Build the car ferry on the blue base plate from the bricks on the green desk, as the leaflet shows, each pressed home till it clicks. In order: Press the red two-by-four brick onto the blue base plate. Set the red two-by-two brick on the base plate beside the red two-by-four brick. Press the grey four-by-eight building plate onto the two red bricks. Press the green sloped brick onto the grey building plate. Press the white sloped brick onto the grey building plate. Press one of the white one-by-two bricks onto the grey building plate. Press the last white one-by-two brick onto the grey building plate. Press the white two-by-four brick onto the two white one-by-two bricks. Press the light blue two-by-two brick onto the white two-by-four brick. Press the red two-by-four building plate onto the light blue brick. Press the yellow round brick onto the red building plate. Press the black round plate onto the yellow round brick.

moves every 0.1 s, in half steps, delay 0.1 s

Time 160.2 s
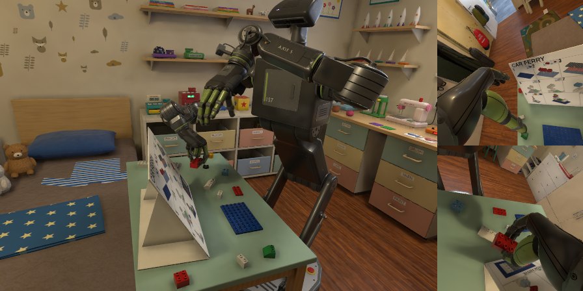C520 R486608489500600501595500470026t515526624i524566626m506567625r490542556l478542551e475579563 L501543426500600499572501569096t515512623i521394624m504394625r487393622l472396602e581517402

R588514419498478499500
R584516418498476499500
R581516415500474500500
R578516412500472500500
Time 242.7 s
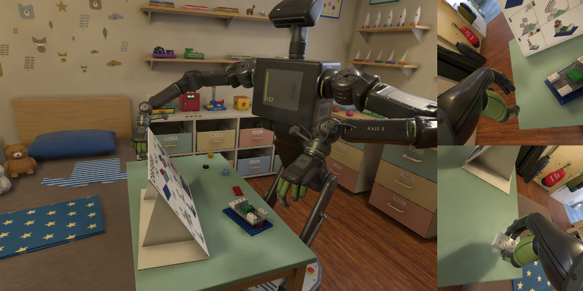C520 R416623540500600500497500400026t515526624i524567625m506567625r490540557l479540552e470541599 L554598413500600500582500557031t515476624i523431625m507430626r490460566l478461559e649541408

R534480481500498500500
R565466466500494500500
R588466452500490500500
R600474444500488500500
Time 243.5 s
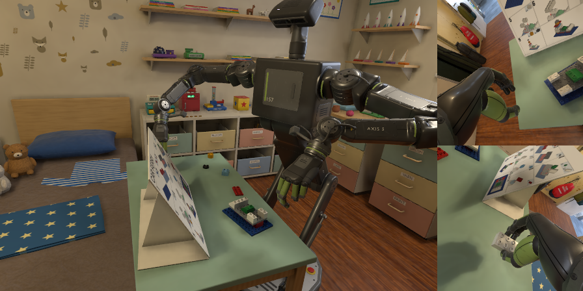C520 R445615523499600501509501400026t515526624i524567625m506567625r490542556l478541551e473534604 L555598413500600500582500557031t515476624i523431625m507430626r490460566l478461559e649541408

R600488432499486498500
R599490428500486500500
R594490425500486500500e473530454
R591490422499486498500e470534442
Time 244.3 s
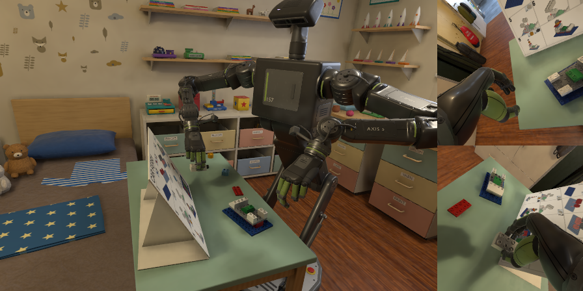C520 R486612490500600501529501404026t515526624i524567625m506567625r490542556l478541551e464549584 L555598413500600500582500557031t515476624i523431625m507430626r490460566l478461559e649541408

R582492412500486500500
R580494413500486500500
R582494412498486501500e507532379
R582496412498486501500
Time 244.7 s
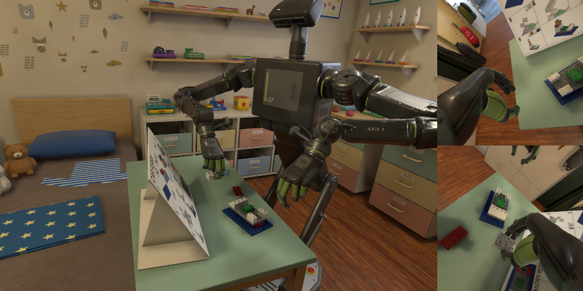C520 R503611470500600502539501408026t515526624i524567625m506567625r490542556l478541551e462560560 L555599413500600500582500557031t515476624i523431625m507430626r490460566l478461559e649541408

R582496412500484500500
R583496414499484498500
R583498416498486499500
R580502419498486501500
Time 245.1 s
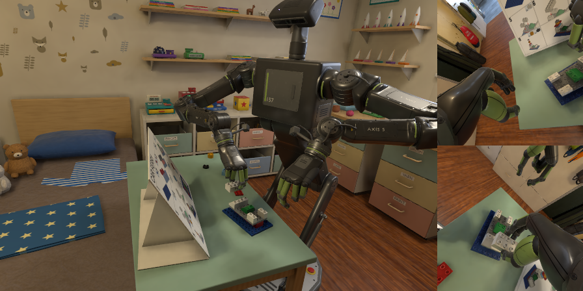C520 R523610448501600502551501414026t515526624i524567625m506567625r490542556l478541551e470566528 L555599413500600500582500557031t515476624i523431625m507430626r490460566l478461559e649541408

R569508431498488501500
R553514446500490500500
R529522472
R506524494
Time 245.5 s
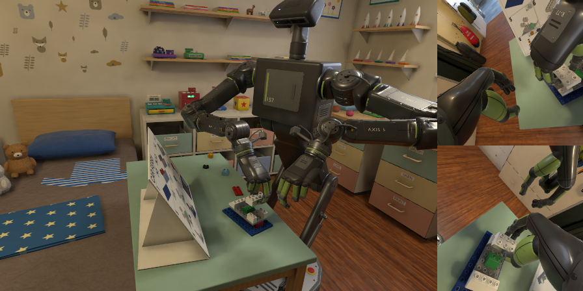C520 R536613435500600503558502418026t515526624i524567625m506567625r490542556l478541551e478567515 L555599413500600500582500557031t515476624i523431625m507430626r490460566l478461559e649541408

R499516502
hold
hold
hold
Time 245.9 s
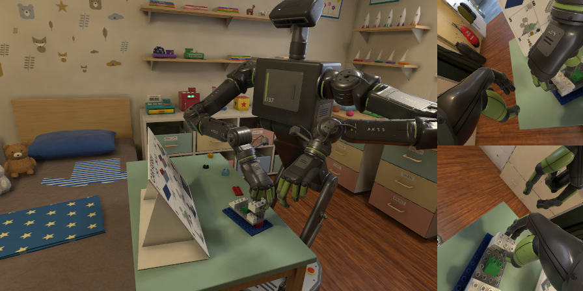C520 R537616433500600502558502419026t515526624i524567625m506567625r490542556l478541551e480568514 L555598413500600500582500557031t515476624i523431625m507430626r490460566l478461559e649541408

R499504502499502498500
R495512504499504496500
R494512502
R498506499
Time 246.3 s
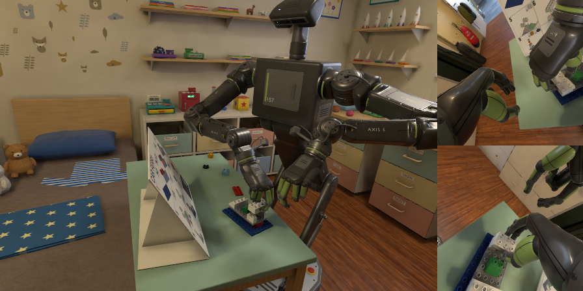C520 R537618433502600502557501418026t515526624i524567625m506567625r490542556l478541551e480569515 L555599413500600500582500557031t515476624i523431625m507430626r490460566l478461559e649541408

R501504498
R499504498
R499506496
R499506498
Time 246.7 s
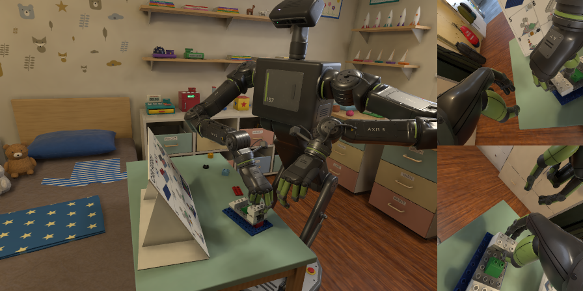C520 R536620432502600502556500417026t515526624i524567625m506567625r490542556l478541551e481570514 L555599413500600500582500557031t515476624i523431625m507430626r490460566l478461559e649541408

R500508500t504530489i497485495m500487495r500501499l500501500
R501514502
R499518504
R499520502
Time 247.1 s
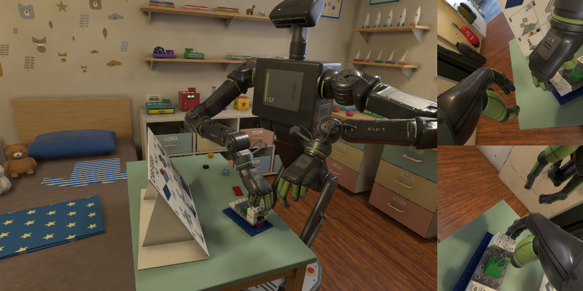C520 R537621432502600501557500418026t516526624i523566625m506567625r490543556l478542551e481571514 L555598413500600500582500557031t515476624i523431625m507430626r490460566l478461559e649541408

R499518504
R499516504t503529490i499486496m499486495
R499508504
R499500504
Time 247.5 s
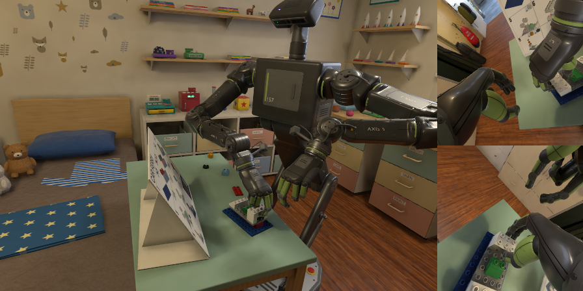C520 R537621432502600501557500418026t515525624i523566625m506566625r490543556l478542551e482571514 L555598413500600500582500557031t515476624i523431625m507430626r490460566l478461559e649541408

R499500504
hold
hold
Rt502522493i499489497m500489496 L501496502
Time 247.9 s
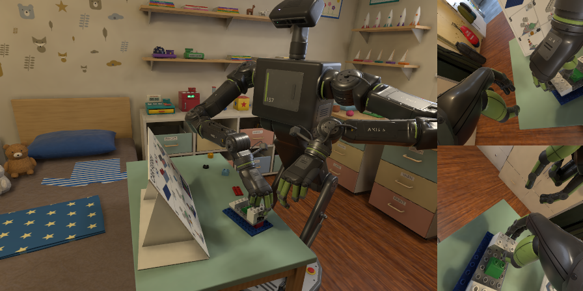C520 R537621432502600502557500418026t515526624i523566625m505566625r490543556l478542551e481571514 L555599413500600500582500557031t515476624i523431625m507430626r490460566l478461559e649541408

R499500502t501508498i500496499m500496499 L502496499
R499492502t500499500i500501500m500501500 L502496499
R499482504t500497500i500503500m500503500e493486496
R501468502t500496500i500505500m500505500
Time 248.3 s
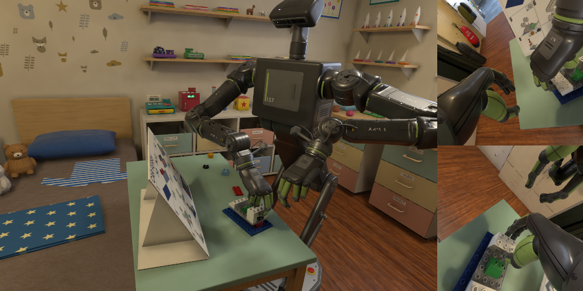C520 R536619432502600502556500417031t515523624i523568625m506568625r490543556l478542551e481570514 L555598412500600500582500557031t515476624i523431625m507430626r490460566l478461559e650541408

R499458509500498500500t500499500i500502500m500502500r500499502l500499501
R491454538500492500500t500492500i500508500m500508500r500498504l501498503
R482458572500484500500t500494500l501497504
R477474601500476500500m501506500r500499506l501499505
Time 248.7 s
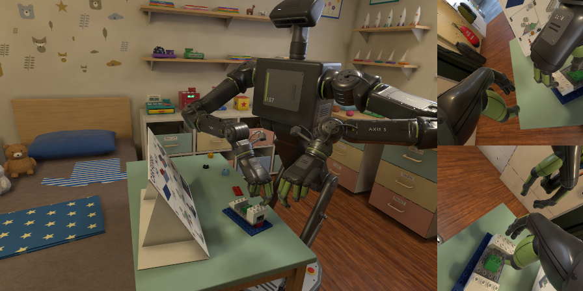C520 R535612437502600502560500420042t515518624i523575626m506575625r490541559l478540553e477567516 L555598412500600500582500557031t515476624i523431625m507430626r490460566l478461559e650541408

R472490619500472500500
R472502628500470500500r500500504l500500502
R474508627500470500500l500500502
R474510627500470500500r500500502
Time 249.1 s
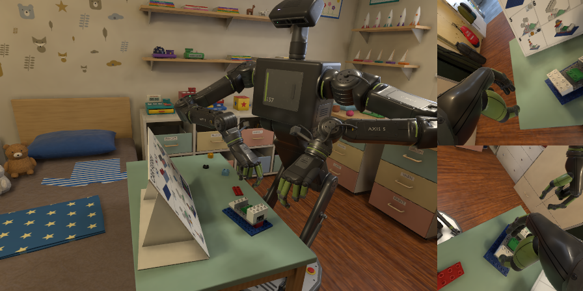C520 R529610462501600501575500434048t515515624i523578625m506578625r490541564l479539557e467564534 L555598412500600500582500557031t515476624i523431625m507430626r490460566l478461559e650541408

R474510627502470499500l500500502
R475510629502470499500
R472510628500470500500
R470510626500470500500
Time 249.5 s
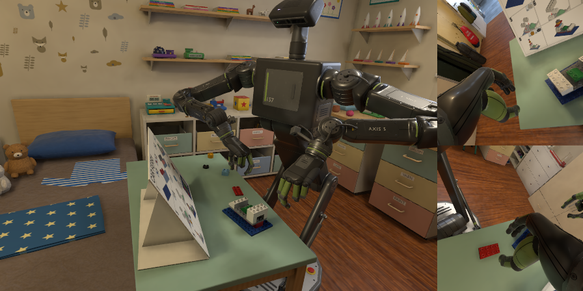C520 R524612489500600501587500452048t515515624i523578625m507578625r490541566l478539560e462560558 L555598412500600500582500557031t515476624i523431625m507430626r490460566l478461559e650541408

R467510625500472500500e506446609
R467512619500472500500e514446602
R469516610500474500500
R476528587502480499500
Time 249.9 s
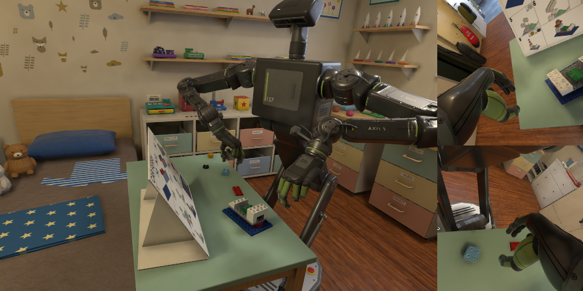C520 R517615515500600499596500471048t515515624i523578625m507578625r490541566l478539560e463549583 L555598412500600500582500557031t515476624i523431625m507430626r490460566l478461559e650541408

R483532560502486499500
R490522530500492500500
hold
hold
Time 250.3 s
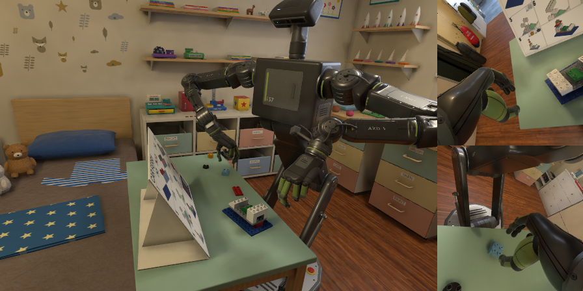C520 R514620526500600499598500480048t515515624i523578625m507578625r490541566l478539560e467545593 L555598413500600500582500557031t515476624i523431625m507430626r490460566l478461559e650541408

hold
hold
hold
R501500498 L500498500
hold
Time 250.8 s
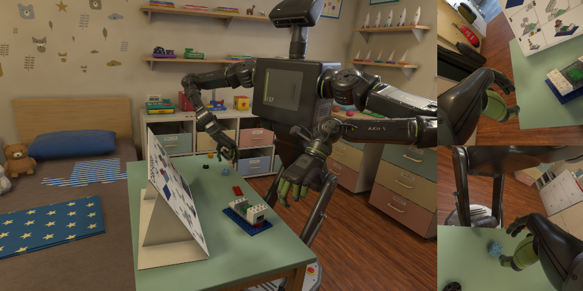C520 R514620526500600500598500479048t515515624i523578625m507578625r490541566l478539560e467545593 L555598412500600500582500557031t515476624i523431625m507430626r490460566l478461559e650541408

hold
hold
R495526504
R491552505
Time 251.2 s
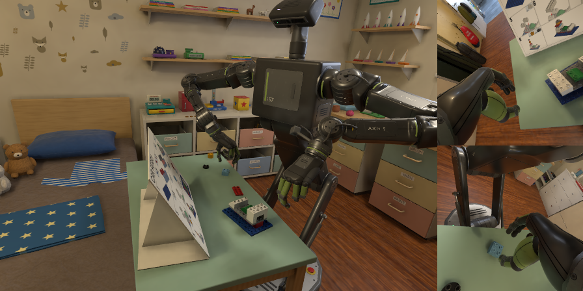C520 R513622526500600500598500479048t515515624i523578625m507578625r490541566l478539560e467546592 L555598412500600500582500557031t515476624i523431625m507430626r490460566l478461559e650541408

R495552504
R498540501500502500500t500501500m500499500
R500528500t500508499i500496499m500496499l501500499
R501518502t500501500i500499500m500499500l501500500
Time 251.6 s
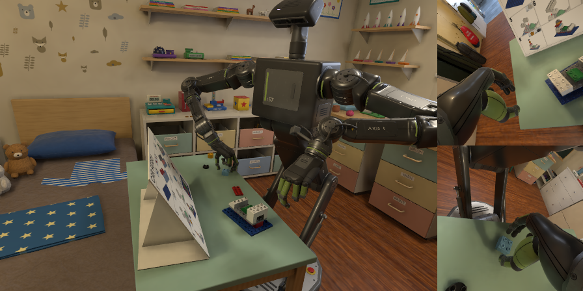C520 R512631526500600500598500479047t515516624i523578625m507578625r490541566l478539560e467549591 L555598412500600500582500557031t515476624i523431625m507430626r490460566l478461559e650541408

R501508502t501509499i500495500m500495499r500500499l500500499
Rt500498500i500501500m500500501r500500501l500500501
R502500499m500501500r500500501
Rt499502501i500496500m500496500
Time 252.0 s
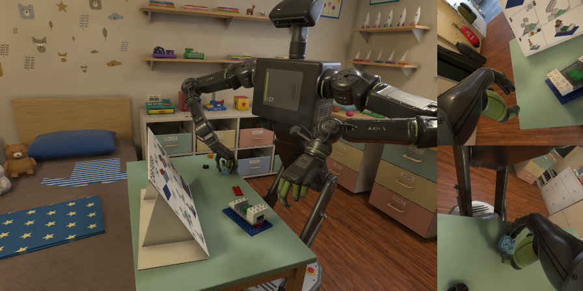C520 R512633526500600500598500479039t515521624i523575625m507575625r490540566l479539560e468551590 L555598412500600500582500557031t515476624i523431625m507430626r490460566l478461559e650541408

Rt500503501i500496501
Rt500504500i500496500m500495500
Rt500505500i500495500m500496500
Ri500494500m500496500
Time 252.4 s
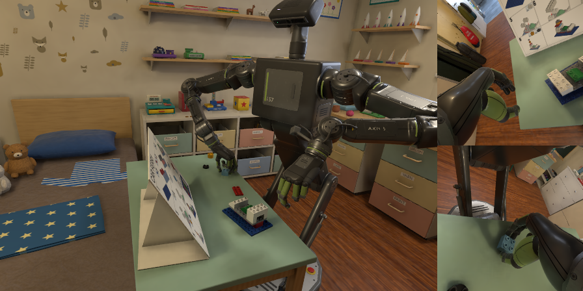C520 R513633526500600500598500479033t515523624i523571625m506570625r490541566l479539560e467551590 L555598412500600500582500557031t515476624i523431625m507430626r490460566l478461559e650541408

Rt500504500m500495500
Rt500505499i500498499m500498499r500500499l500500499
Rt501517495i499493497m499494497r500500497l500500497
Rt503528490i499488496m499489495
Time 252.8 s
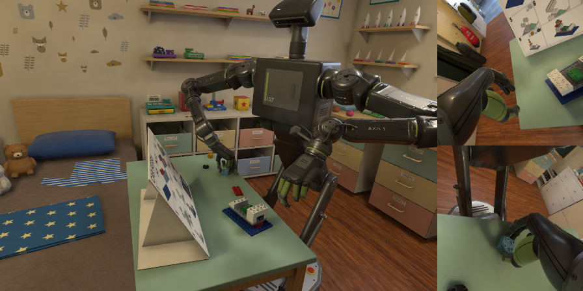C520 R513633526500600500598500479028t515525624i523568625m506568625r490541565l479539559e467551590 L555598412500600500582500557031t515476624i523431625m507430626r490460566l478461559e650541408

Rt503529490i498486496m499487495r500500497l501500497
R501496502i498485496m500486495r500500497
R501486502l501501498
R500474500r500500497l500500498
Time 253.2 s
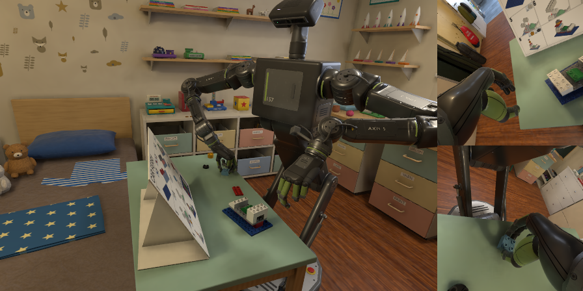C520 R513633526500600500598500479026t515527624i523568625m506568625r490540562l479539556e468551590 L555598412500600500582500557031t515476624i523431625m507430626r490460566l478461559e650541408

R500456500t503528490l500500498
R501446502r500500497l500500498
R501464502
Rr499501498l500501498
